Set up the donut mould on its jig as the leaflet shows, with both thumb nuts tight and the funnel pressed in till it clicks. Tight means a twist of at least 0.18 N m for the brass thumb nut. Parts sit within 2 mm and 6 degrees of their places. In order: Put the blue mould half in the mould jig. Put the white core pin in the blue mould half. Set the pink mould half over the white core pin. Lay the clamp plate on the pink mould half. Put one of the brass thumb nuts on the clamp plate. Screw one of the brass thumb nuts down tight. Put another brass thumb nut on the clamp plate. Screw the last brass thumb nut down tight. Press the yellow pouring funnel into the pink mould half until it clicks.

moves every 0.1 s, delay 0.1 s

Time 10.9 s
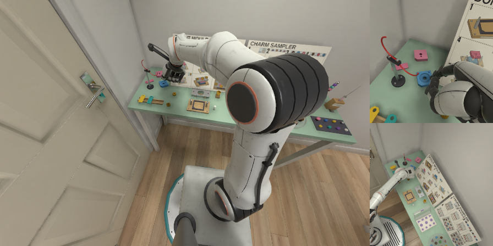C556 R470621404459590484519526595000t546611634i541656673m508557591r486554583l469553577e532529288

hold
hold
R497503502
R493508506
R489514510500499501500
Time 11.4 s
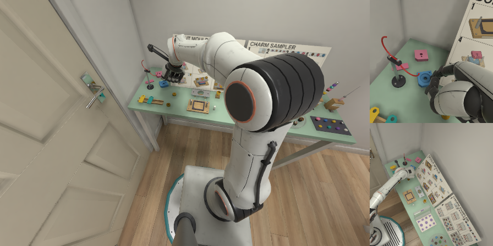C556 R469623405459590484519526595000t546611634i541656673m508557591r486554583l469553577e531530290

R487517513
R490516509
R495513503
R499508500
R501506499
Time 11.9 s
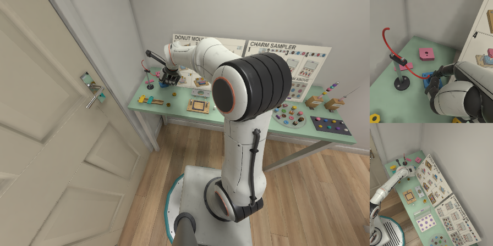C556 R464631409458589483518526595000t546611634i541656673m508557591r486554583l469553577e528534297

R502505497
R503504496
R504501493
R505499491
R506499490
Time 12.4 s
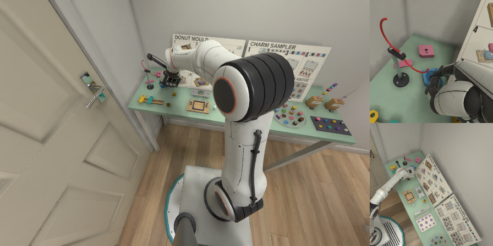C556 R466633407458589483518526595000t546611634i541656673m508557591r486554583l469553577e529533295

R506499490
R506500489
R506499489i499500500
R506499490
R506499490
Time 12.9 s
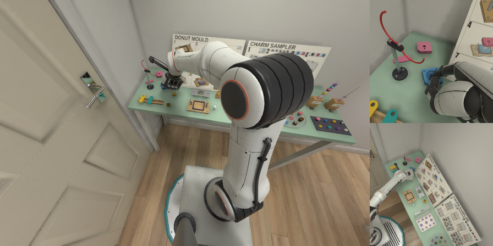C556 R469633401458589484518526595000t546611634i541656672m508557591r486554583l469553577e531530290

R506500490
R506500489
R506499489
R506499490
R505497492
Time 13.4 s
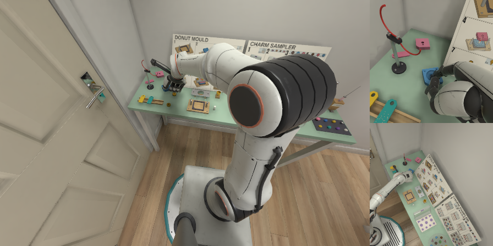C556 R471633396458589484518526595000t546611634i541656672m508557591r486554583l469553577e533528285

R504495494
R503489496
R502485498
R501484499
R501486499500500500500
